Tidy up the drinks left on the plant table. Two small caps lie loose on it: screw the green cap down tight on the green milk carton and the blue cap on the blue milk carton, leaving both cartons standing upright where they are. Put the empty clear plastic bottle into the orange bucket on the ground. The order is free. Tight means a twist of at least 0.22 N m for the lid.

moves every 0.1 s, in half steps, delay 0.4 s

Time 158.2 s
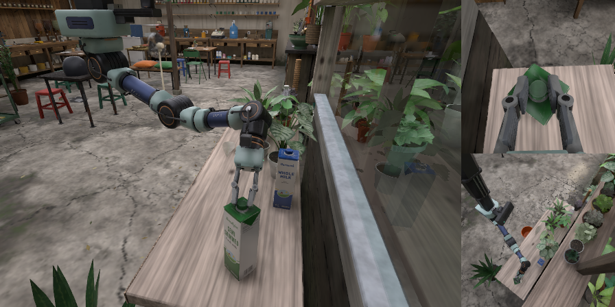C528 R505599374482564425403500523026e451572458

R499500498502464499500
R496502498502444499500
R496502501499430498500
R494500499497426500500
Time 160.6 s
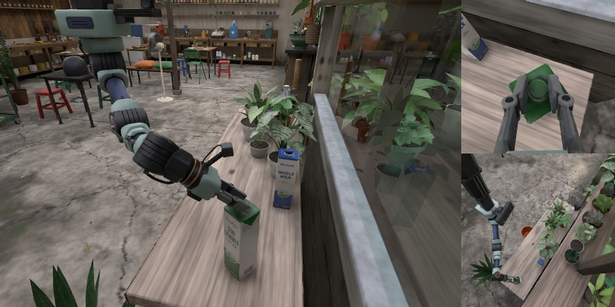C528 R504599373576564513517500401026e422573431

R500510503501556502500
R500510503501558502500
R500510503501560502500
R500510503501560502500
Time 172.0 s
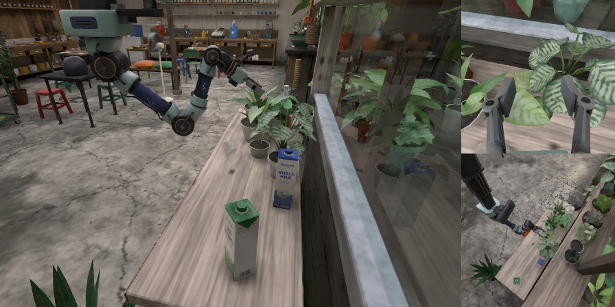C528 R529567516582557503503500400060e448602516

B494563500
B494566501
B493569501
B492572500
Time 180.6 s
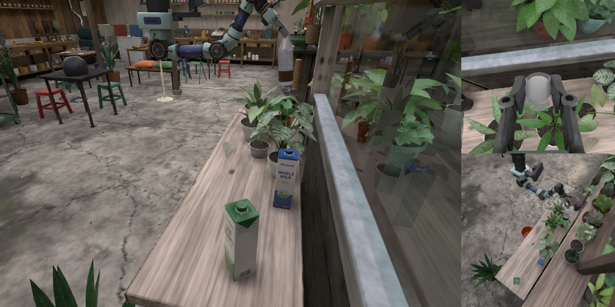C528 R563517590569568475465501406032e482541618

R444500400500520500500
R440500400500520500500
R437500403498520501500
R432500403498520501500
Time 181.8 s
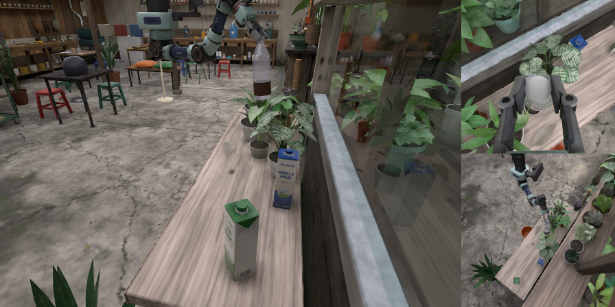C528 R524518528552568449430501429032e461542587

R410556465497518500500
R413568480497516500500
R419582496497514500500
R426588506497510500500
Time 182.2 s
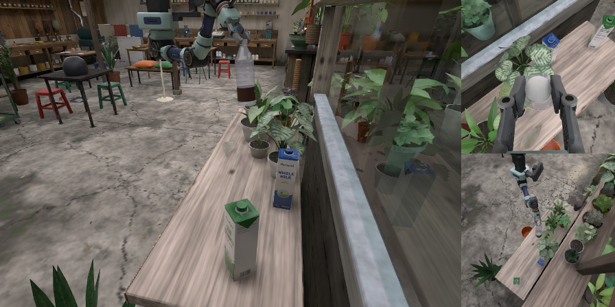C528 R507520515547567442422501438032e454546581

R429592513499510498500
R429594518499510498500
R433594523499508498500
R439592528500508500500
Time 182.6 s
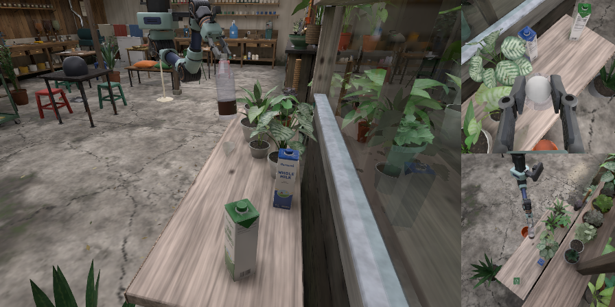C528 R486536510540564434415500448032e443570579

R439594535500508500500
R441592541501508502500
R442592546501506502500
R445592551504506502500
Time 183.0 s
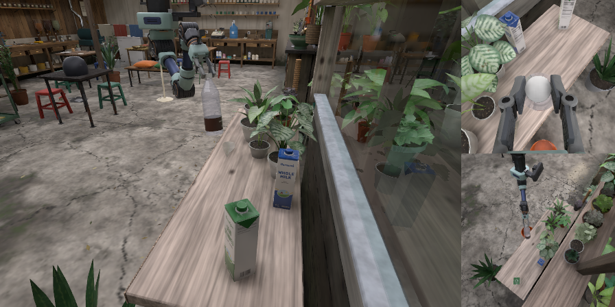C528 R471555514537562431412501453032e434591585

R447594554504506502500
R452592553504504502500
R455590554504502502500
R459590556504502502500
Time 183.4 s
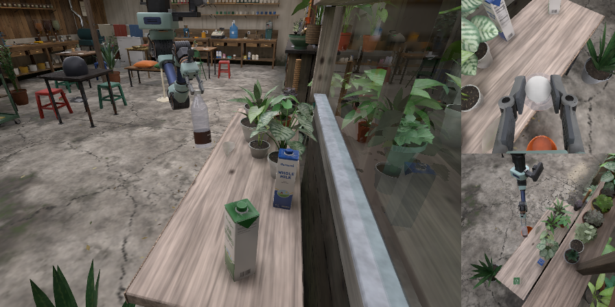C528 R459574523533562429409500458032e424609597

R465594561504502502500
R469596563505500504500
R475592562507498503500
R477594565507498503500
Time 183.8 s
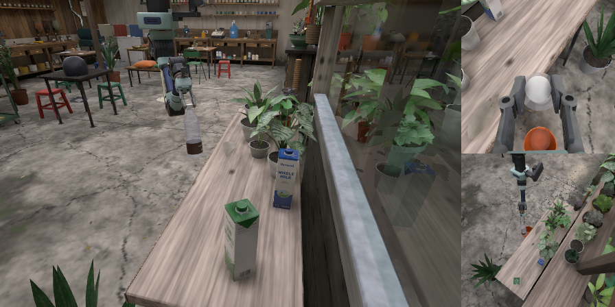C528 R450591533531564429408500460032e417620610

R480592565507498503500
R481592567507498503500
R482592564507496503500
R479596568505496504500
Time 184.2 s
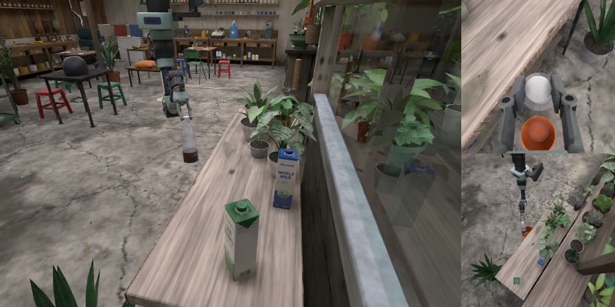C528 R443611546530567432408500460032e407629633

R480594565505496504500
R480592565507496503500
R480594565
R481592567506498501500
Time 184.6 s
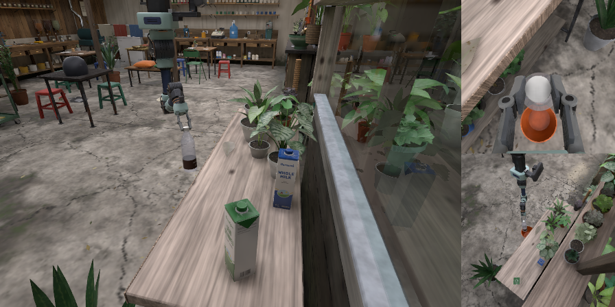C528 R438633562530571436409500458032e394630663

R481592567507496503500
R480592565507496503500
R482576554505498504500
R487560544504498502500
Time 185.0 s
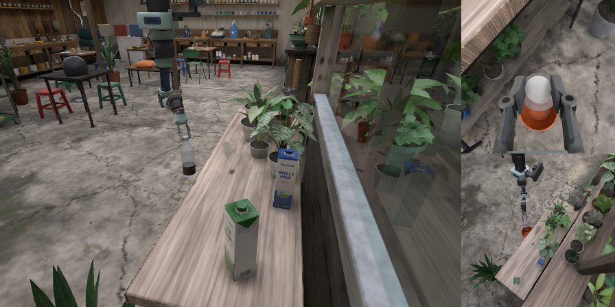C528 R434653576530573439410500457032e385625682

R494532523
hold
hold
hold
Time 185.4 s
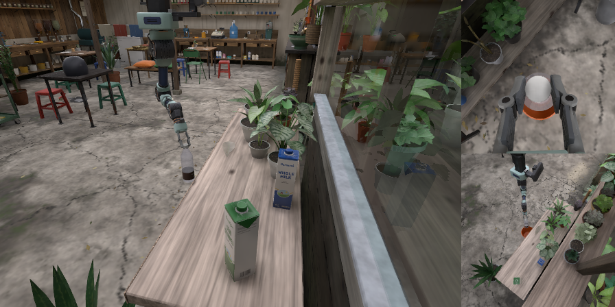C528 R431671589529576442411500455032e379619691

hold
R500500500
R500506500
R500514500e500514500
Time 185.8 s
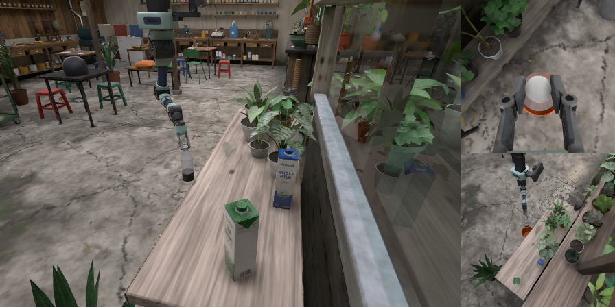C528 R430674591530576443411500454032e379619692

R500524500e500528500
R500534500e500540500
R500542500e500542500
R500552500e500544500
R500554500e500544497
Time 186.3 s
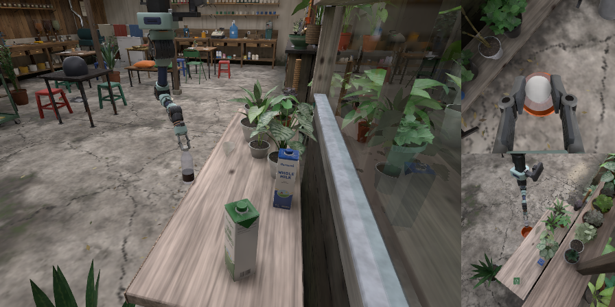C528 R430676591530576443411500454032e379622692

R500548500e500544500
R500544500e500544500
R500544500e500544500
R500542500e500544500
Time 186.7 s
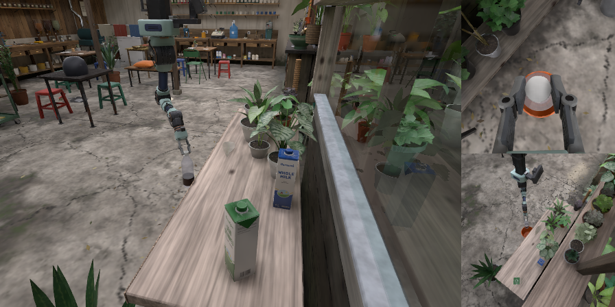C528 R430684591530576443411500454032e379628691

R500540500e500542500
R498540501e500542500
R500542500e500542500
R500544500e499542498
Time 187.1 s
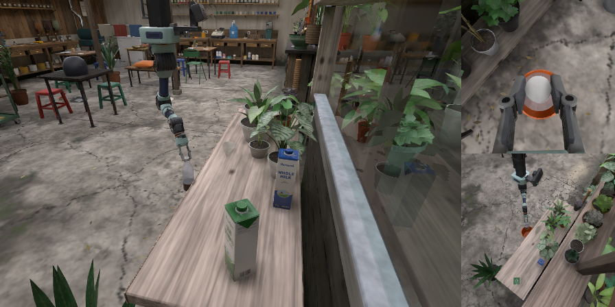C528 R430695591530576443411500454032e379640691

R500542500e500542500
R500540500e500542500
R500542500e500542500
R500542500e500544500
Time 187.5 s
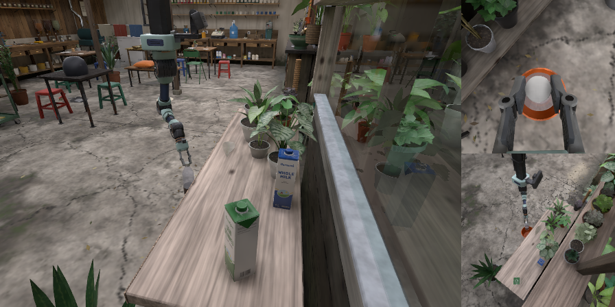C528 R430703591530576443411500454032e379647691

R500542500e500544500
R500544500e500544500
R500544500e500544500
R500542500e500542500
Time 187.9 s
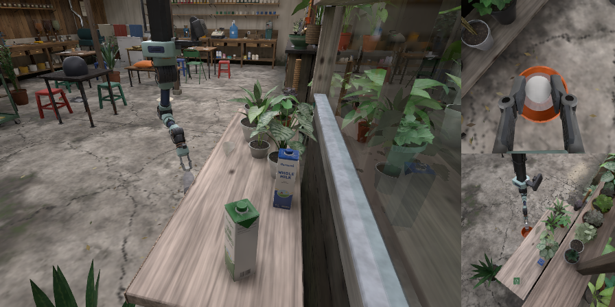C528 R430712591530576443411500454032e379656691

R500542500e500542500
R500538500e500542500
R500530500e498542501
R500518500e498530501
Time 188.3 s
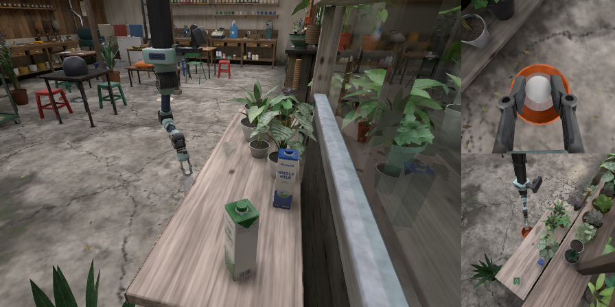C528 R430721591530576443411500454032e379665691

R500510500e500514500
hold
hold
hold
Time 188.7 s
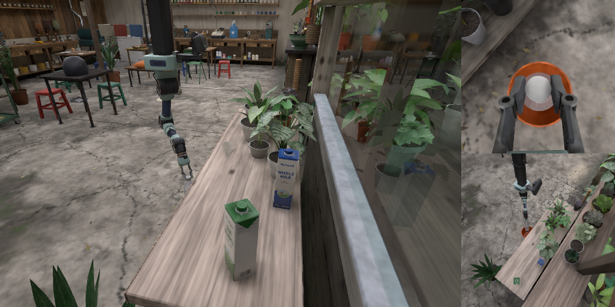C528 R430729591530576443411500454032e379674691

hold
R498524501
R498550501
R498576501
R498590501
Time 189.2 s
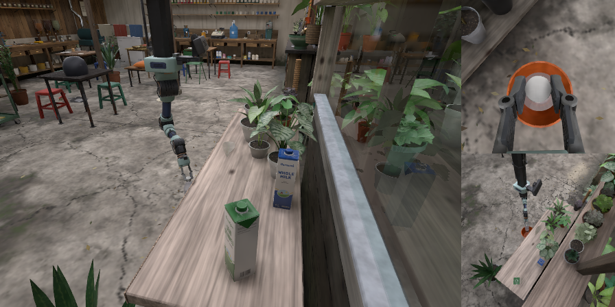C528 R430730591530576443411500454032e379676692

R498598501
R498598501501500502500
R498598501
R498598501
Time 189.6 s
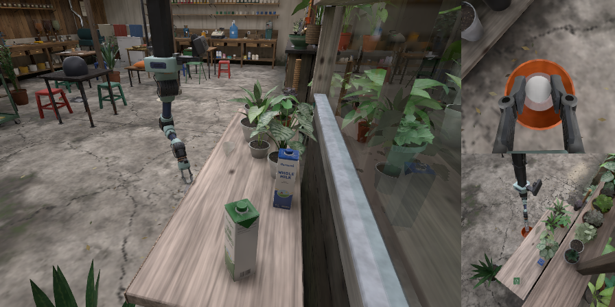C528 R430742591530576443411500454032e380677689

R498596501
R498598501
R498596501
R498592501
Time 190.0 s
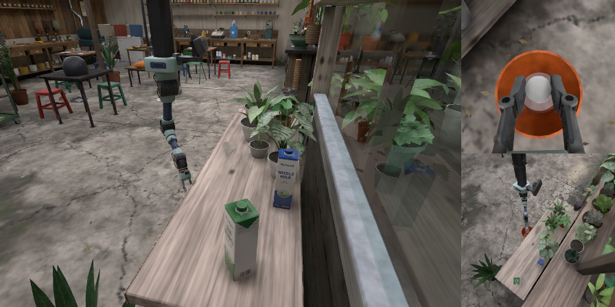C528 R430763591530576443411500454032e384681682

R500580503
R500562503
R500544503
R498530501
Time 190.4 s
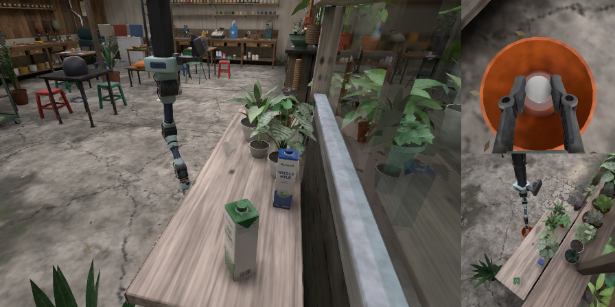C528 R430784591530576442411500454032e390685671

R498522501
R498516501
R498510501500500500500
hold
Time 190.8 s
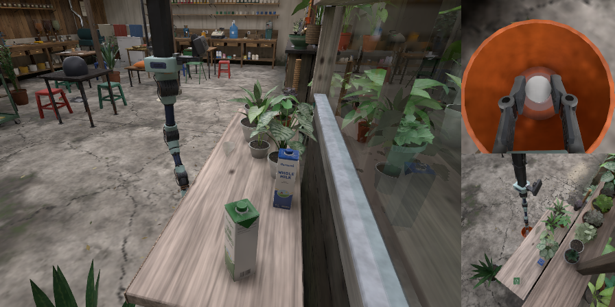C528 R430796591529576443411500454032e394687661

hold
hold
R500500500500500500530
hold
